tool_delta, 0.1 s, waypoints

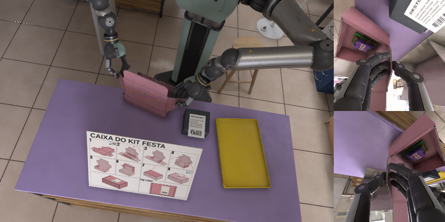R -122 905 625, 18 84 -51, 91 4 40, 1, tips 0 -12 145, 23 7 147, 0 6 147, -23 9 147. L 141 906 504, -50 85 -17, 24 -5 -97, 1, tips 0 11 145, 23 -7 147, 0 -7 147, -23 -9 147. Base. Camera 1899, 9 89 44, 99 -10 0

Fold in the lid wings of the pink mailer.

R481483515500500501499t500509496i500497499m500495498r500494498 L493521506501501501499t500493497i500502499m500504498r500501500 B500501500
